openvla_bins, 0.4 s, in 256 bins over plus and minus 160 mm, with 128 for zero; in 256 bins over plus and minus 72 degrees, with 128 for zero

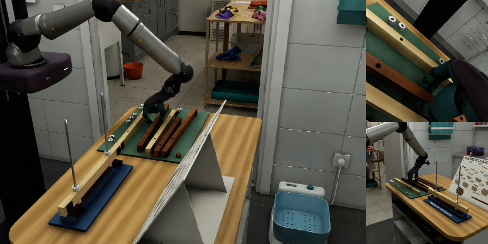R -110 2 1489, 1 90 44, -98 -8 20, 16, tips 15 31 124, 24 62 125, 7 62 126, -10 40 66, -21 39 59. Base. Camera 689, 0 -90 -44

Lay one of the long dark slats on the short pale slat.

128 128 128 128 128 128 0 130 142 124 126 120 126 127 125 126 128 128 126 129 128 125 128 128 128
